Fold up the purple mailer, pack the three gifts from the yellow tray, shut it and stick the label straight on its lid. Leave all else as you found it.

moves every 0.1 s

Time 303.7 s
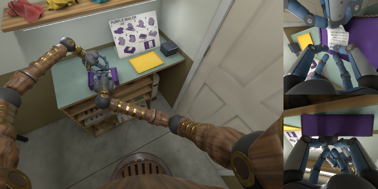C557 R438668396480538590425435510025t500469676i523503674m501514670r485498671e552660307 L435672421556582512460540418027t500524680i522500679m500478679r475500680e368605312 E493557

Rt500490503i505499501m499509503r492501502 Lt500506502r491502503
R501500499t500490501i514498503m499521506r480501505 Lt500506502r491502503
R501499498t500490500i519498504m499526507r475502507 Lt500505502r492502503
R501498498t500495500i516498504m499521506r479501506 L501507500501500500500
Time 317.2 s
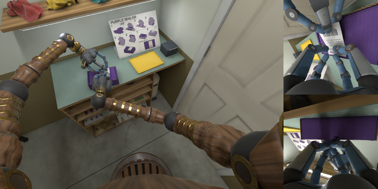C557 R436671399487538592426435516001t500488679i514499677m501508677r489499677e546657309 L433672421558582499442540429024t500522679i522500679m500478679r478500679e374602318 E493557

R500500500t498506496 L503509500e507501505
Rt498507496m499486491 L501509499
R500500500500499500500t498507495i497505498m499485490r510501494 L501511499r497501501
Rt498509495i496505498m499483489r511501494 L502511499t500505502r496502501
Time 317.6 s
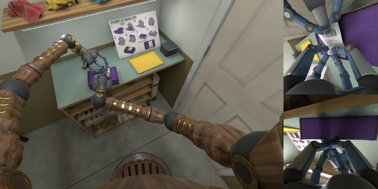C557 R436671401486538592426435516001t500487678i514499677m501508677r489499677e546657311 L432673422557582500442540429019t500516676i522500679m500478679r482497677e375602320 E493557

Rt499507496i496504498m499487492r509501495 Lt500507504r494504502
Rt500502499i499501499m500495497r503500498 Lt500510505r493505503
R501499500t500499500i501500500m500501500r499500500 Lt500511506r492505504
R501498500t500499500i502500500m500501500r499500500 Lt500512506r491506505
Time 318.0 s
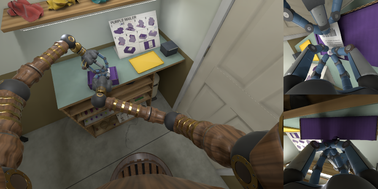C557 R436671401486538591426435516003t500486679i514498677m500509677r488498677e546657311 L432674422557582500442540429019t500516675i522500679m500478679r482497676e375602320 E493557

R501497501t500498500i503500501m500502500r498500500 Lt500514507r490506505
Rt500497500i504501501m500502500r498500500 Lt500515507r489507505
R501498500t500493500i508501501m500507500r494501500 Lt500516508r488507506
R501497500t500486500i517502502m500514501r488501501 Lt500517508r487507506
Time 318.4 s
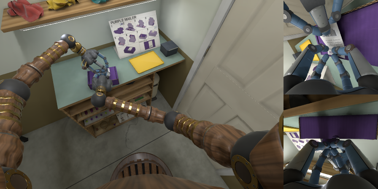C557 R436670401486538591426435515010t500484677i515497676m500514677r484499677e546657311 L432673422557582500442540429020t500517676i522500679m500478679r482499677e375602320 E493557

Rt500478500i526503502m500519501r482501501 Lt500518508r486507506
R502497499t500472500i535505502m500521501r480501501 Lt500518508r485506506
Rt500471498i529502500m500521501r479501501 Lt500518508r484505506
R502500499t500475497i529499501m500517501r484501501 L500511499500500500500t500519508
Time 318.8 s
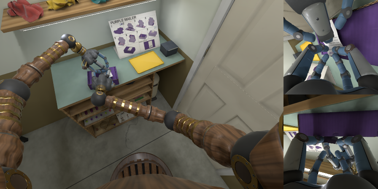C557 R435668402485537592426434515066t500453677i539504675m500538678r461500678e546657312 L433673422557582500442540429021t500519677i522500679m500478679r482503677e375602320 E493557

R501501497i527497503 L499511499t500519508r483502507
R502502496500501499500t500486501i515496504 Lt500520508r482500507
Rt500498502i503496502m500493498r506500498 Lr481500508
R502503496t500506502i492496500m500485496r514500496 Lt500521508r480499508
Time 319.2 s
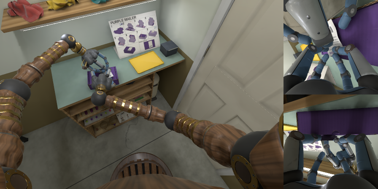C557 R435667402484537592427433514075t500446677i547505677m500541678r458500678e546657312 L433673422558582500443541429022t500519678i522500679m500478679r482503677e375602320 E493557

Rt500511499i485495496m500480493r519500493 Lt500522508r479498508
R501501499r514500495 Lr478498508
R501499499t500510498i490497497m500490497r510500497 Lt500523508r478498508
R500498499t500508498i494500499 Lr477498508
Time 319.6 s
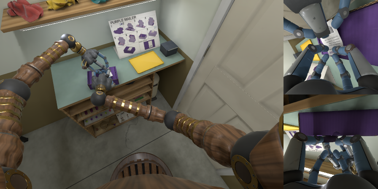C557 R435667402485537592426434515047t500456676i532500673m500524672r475500672e545657312 L433673422558582500443541429022t500520678i522500679m500478679r480500678e375602320 E493557

R500498499t500499503i513500506m500521507r480500507e499497505 Lt500523508
R500497499t500497504r479500507 Lr478500508
Rt500496504 Lr478501508
hold
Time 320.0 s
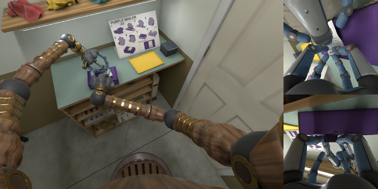C557 R435667402486537592426434515069t500455680i544500679m500544679r456500679e546656313 L433672422558582500443541429023t500520678i522500679m500478679r479499678e375602320 E493557

R501499501t500497501
Ri502500500 Lt500523508r478502508
R501500501
Lr478503508
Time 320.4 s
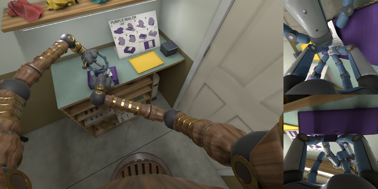C557 R435667402486537592426434515071t500454680i545500679m500545679r455500679e545656313 L433672422558582500443541429023t500521678i522500679m500478679r478498679e375602320 E493557

Rt500498500
hold
R500499500499500503500 Lr477504508
R498498500498500505500t500499500
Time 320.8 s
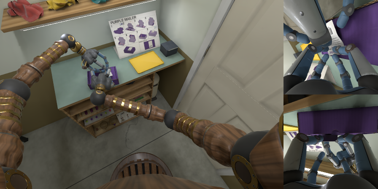C557 R435666402485538591428432516073t500452680i546500679m500545679r455500679e545656313 L433672422558582500443541429024t500521678i522500679m500478679r478499679e375602320 E493557

R497497500499500506500
R496498500499500507500t500501499 Lr477504508
R495498499498500507500t500503499
R495498498498499507500t500504498 Lt500521507r477505508
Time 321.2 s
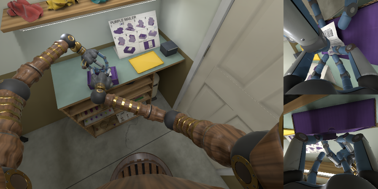C557 R433665402481538591435426518075t500450680i546500679m500545679r455500679e545656312 L432672422558582500442541429024t500522678i522500679m500478679r478499679e375602320 E493557

R495498498498499507500t500505498
R496498499498500507500 Lt500520507
Rt500505499
R498500498 Lt500519507r477506507
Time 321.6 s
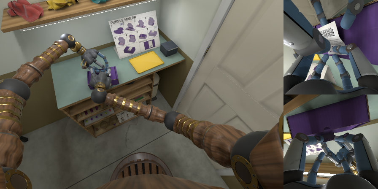C557 R432664402478539590440422519070t500455678i546500679m500545679r455500679e546657311 L432672422558582500442541429025t500523678i522500679m500478679r478498679e375602320 E493557

Rt500501500 Lt500518507
Rt500499501
Rt500498501 Lr477507508
Lt500517508
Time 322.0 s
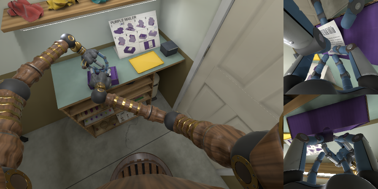C557 R432665402478539590440422519071t500455679i546500679m500545679r455500679e546657311 L432672422558582500442541429025t500522678i522500679m500478679r478498679e375602320 E493557

Lr477508508
Lr477508507
R500501500 Lt500517507r478509507
Lt500516507
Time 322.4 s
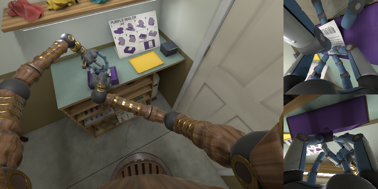C557 R432665402478539590440422519071t500454679i546500679m500545679r455500679e546657311 L432672422558582500442541429024t500522679i522500679m500478679r477498679e375602320 E493557

R501500500
Lr478510507
R501501500501499498500t500505500i495500500m500495500r505500500 Lt500516506
R500503500502498495500
R500504499502498492500t500506500i495500500m500495500r505500500 Lt500515506r479511507
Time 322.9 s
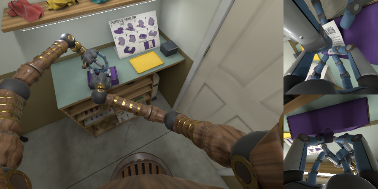C557 R432665402478538590437424517064t500458679i543500679m500542679r458500679e546657311 L432672422558582500442541429024t500522679i522500679m500478679r477499679e375601320 E493557

R501505498502498491500t500505500i495500500m500495500r505500500
R501505498502497491500t500505500i495500500m500495500r505500500 Lr479511506
R501504499502497492500t500505500i495500500m500495500r505500500 Lt500514506
R501504499502498492500t500505500i495500500m500495500r505500500e500496507 Lr479512506
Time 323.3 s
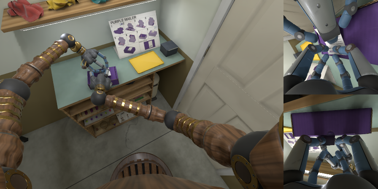C557 R432667401480538590427433512052t500464679i537500679m500536679r464500679e546656312 L432672422558582500442541429024t500522679i522500679m500478679r477499679e375601320 E493557

R501504499502498491500t500505500i495500500m500495500r505500500e500495507
R502504499502498493500t500505500i495500500m500494500r506500500e502498504 Lt500514505
R503503499501498497500t500505500i496498500m500494500r506500500 Lr480512506
R504503500500498499500t500505500i496497501m500494500r506500500 Lt500513505
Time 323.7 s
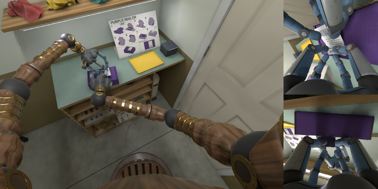C557 R432668401480537591421439508040t500471679i530503678m500530679r470500679e547656314 L432672422558582500442541429025t500522678i522500679m500478679r477499679e375601320 E493557

R504503500t500505500i497497501m500494500r506500500
R504503500t500505500i496497501m500494500r506500500 Lr481512507
R504503500t500505500i495497501m500494500r506500500
R504503500t500505499i495497500m500494499r506500499 Lt500512505
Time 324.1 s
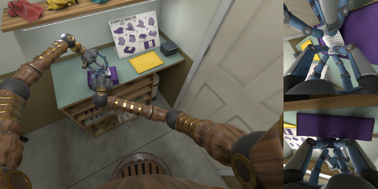C557 R433669400480537590421440507026t500477679i524502679m500523679r477500679e548656313 L432672422558582500442541429025t500522678i522500679m500478679r477499679e375602320 E493557

R504502500t500505500i495498500m500494500r506500500
R504502501500500501500t500505500i495498500m500494500r506500500 Lt500511505
R504502501t500505500i495499500m500495500r505500500 Lr482513507
R504502500500500502500t500505500i495499500m500494499r506500499
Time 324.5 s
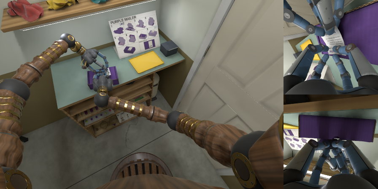C557 R435670401479537590421439507013t500483679i517500679m500517679r483500679e550657312 L432672422558582500442541429025t500522678i522500679m500478679r477500679e375602320 E493557

R504502500499500502500t500505500i494500500m500494500r506500500
R504501501499500502500t500505500i494500500m500494500r506500500 Lt500510505
R503501501500500502500t500505500i494500500m500494500r506500500
R503501501500500503500t500501499i497500498m500496498r503499498
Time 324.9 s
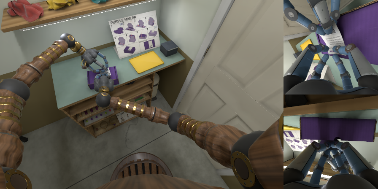C557 R436671401478537590423437508004t500488680i513500680m500513681r488501681e551658310 L432672422558582501442541429025t500522679i522500679m500478679r477500679e375602320 E493557

R503501501499500503500t500505496i491500494m500490493r510499494 Lr482513506
R503501502t500509494i484500490m500483489r516499490 L500507496t500510504
Rt500512493i481500488m499480487r519499488 L497495494499498500500
Rm499481488 L489489490499495500500t500509504r483513506
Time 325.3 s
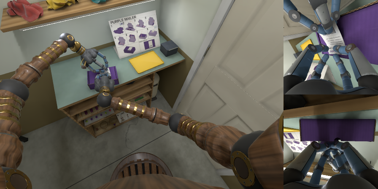C557 R437672400477538590425435508002t500489678i512500679m501511679r490501679e552659308 L432671421558582501443541429030t500528681i522500679m500478679r474503681e373601318 E493557

R502499500 L478492487500491500500t500502501r486509504e477499479
Rm499482489 L472497484500489500500t500493497r492507502
L470499483500488500500t500492496r497505500
L473503484500489500500t500494497r502504499
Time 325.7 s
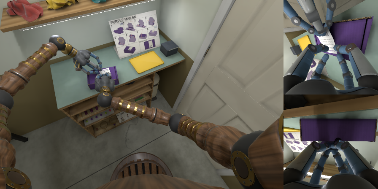C557 R437672400477538590425435508001t500490678i511500679m501511679r490500679e553659308 L421669416557582510454541421028t500525680i522500679m500478679r466511684e362602306 E493557

L477510486500492500500t500497499r504501498
L485513490499495500500r505499498
L493511495r502499499e500503497
L499508497r499498501e502501501
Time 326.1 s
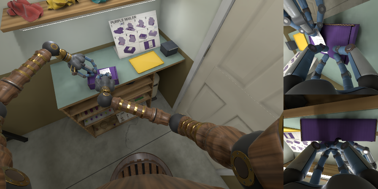C557 R437672400477538590425435508001t500490678i511500679m501511679r490500679e553659308 L414672413556582514461541417025t500522679i522500679m500478679r479505678e358605299 E493557

L501508498r496497502e503502501
L501508498r495497502
Lt500503501
Lt500505502r492499503
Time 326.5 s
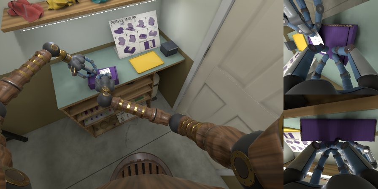C557 R437672401477538590425435508001t500490678i511500679m501511679r490500679e553659308 L413673412555582514461540417020t500518677i522500679m500478679r481500677e358605300 E493557

Lt500507503r492500504
Lr491500505
Lt500508504r490500505
R501497501 Lt500509504r489500505
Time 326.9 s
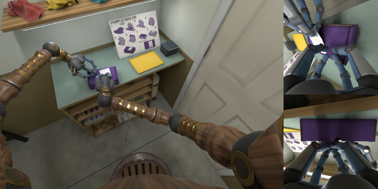C557 R437672401477538590425435508001t500490678i511500679m501511679r490500679e553659308 L413673413555582514461540417021t500518677i522500679m500478679r481500677e358605300 E493557

R500492503 Lt500510504
R499488504 Lt500511505r488500506
R499488504500501500500 Lr487500506
R499488504500503500500 Lt500511506
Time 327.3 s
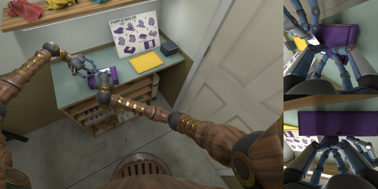C557 R436667403478538590425435509001t500490678i511500679m501511679r490500679e551658311 L413673413555582514461540417022t500519677i522500679m500478679r481501677e358605300 E493557

R498487504500504500500 Lt500512506r486499506
R497491502500505500500 Lr485499506
R495499498500507500500 Lt500513506
R496505496501507500500 Lt500514506r485500506
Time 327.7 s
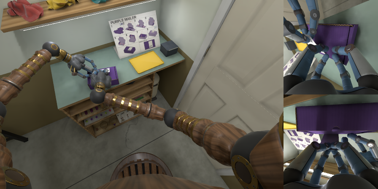C557 R435665403486538592426435516001t500490678i511500679m501511679r490500679e545655314 L413673413555582514461540417022t500519678i522500679m500478679r480500678e358605300 E493557

R498508496500504500500 Lr484500506
R501509496500502500500 Lt500515506
R502509496 Lr484500506
R502510497 Lt500516506r483500506
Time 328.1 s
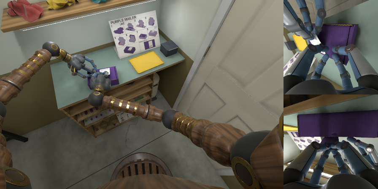C557 R435669402489537592426435518001t500490678i511500679m501511679r490500679e543655313 L413673413555582514461540417022t500520678i522500679m500478679r479500678e358605300 E493557

R501509498e501500500 Lt500516506
R501507498e501499502 Lt500516506
L502507498t500516506
Lt500516506r483501506
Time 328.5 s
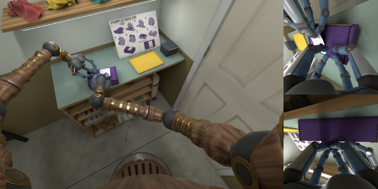C557 R435672401489537592426435517001t500490678i511500679m501511679r490500679e544656312 L413673413556582514461541417024t500521678i522500679m500478679r479500678e358605300 E493557

Ri483501490m498482489 Lt500517506
Lt500517507
hold
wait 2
Lt500516506
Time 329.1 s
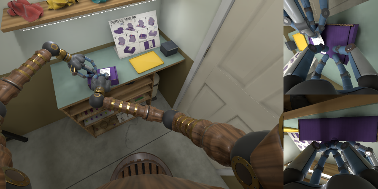C557 R435672401489537592426435518001t500490678i511500679m501511679r490500679e544656312 L413672413556582514461541417024t500522678i522500679m500478679r478500679e358605300 E493557

R501499499
hold
Lt500515506r483501506
L503506498
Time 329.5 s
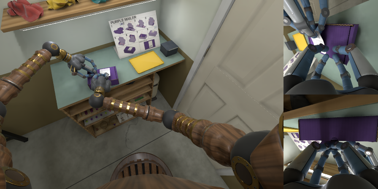C557 R435671401489537592426435517001t500490678i511500679m501511679r490500679e544656312 L413672413556582514461541417024t500522678i522500679m500478679r478500679e358605300 E493557

L510498502500501500500
L519489506500503500500
L530491509500506500500t500509504r488500505
L537496511500508500500t500499500r496500502e521495527
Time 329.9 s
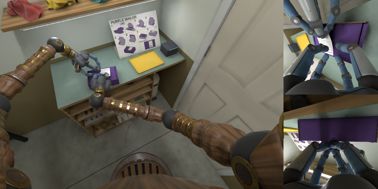C557 R435671401489538592426435518001t500490678i511500679m501511679r490500679e544656312 L423669415556582510456540420038t500536684i522500679m500478679r464501684e362604304 E493557

L538498511500508500500t500489496r501500500e523495528
L537500510500508500500t500488495r504500499e525497527
Rm500481489 L536505509500508499500t500488495r508500498e527500524
Ri483500488 L533508508500506499500t500486494r508500497
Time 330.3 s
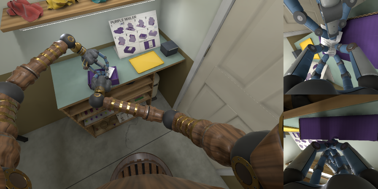C557 R436671401490537592426435518002t500490678i509501679m498512679r488500679e544656312 L436671420557582503446540426034t500531682i523498679m500478679r471500682e371602315 E493557

L522509504t500485494r506500497
L513512502t500484494i498503500r506500497
L505511500t500493497
Ri484499490 L504512499m495501500r503501499
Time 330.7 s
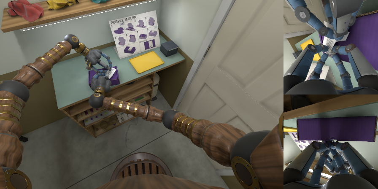C557 R435671401490537592426435518002t500490678i509501678m497512680r488499679e544656313 L439672421557582503445540427026t500522679i523499680m504476679r475498679e375603319 E493557

L505512500r504502499
L505510500t500495498i498502499m494502500r504503499
L503503500500501500500m493503500r504504500
L499495499m492503499r505505499
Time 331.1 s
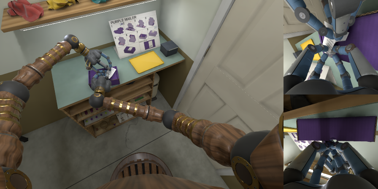C557 R435671401489537592426435518002t500490678i509501678m497512680r488499679e544656312 L438672421557582503445541427026t500522679i523500679m504476679r476499680e374603318 E493557

L491494496i497503499m491503499
L483496494i499501499m492503499
L482500493t500499500i500499500m500501500r499499500e495498496
L485504494t500504501m503499500
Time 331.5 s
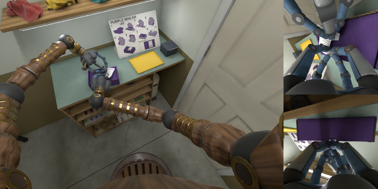C557 R435672400489537592426435518001t500490678i510501678m498511680r489499679e544656312 L432672418557582503445541427019t500518677i521501678m496479679r480502678e371603315 E493557

L492506497t500505502m504499501r498498501
L498507499m503499500
L501507499r497500501
R501500500 L502509499t500504502
